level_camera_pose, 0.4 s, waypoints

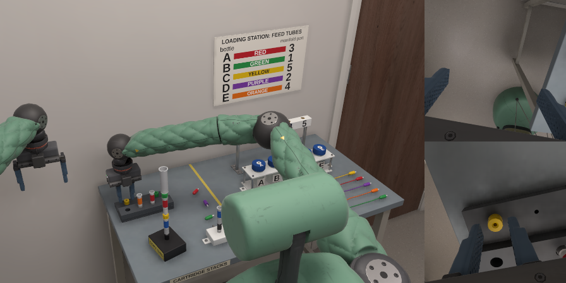R -293 963 1250, 0 100 0, 91 0 43, 32. L -490 771 1071, 0 100 0, 93 0 36, 110. Camera 1008, 1 50 86, 100 -1 0
R427741562500600500591500543032 L377693518500600500593500536110

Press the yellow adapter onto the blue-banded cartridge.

R427744563500600500591500542032 L378693518500600500593500536110
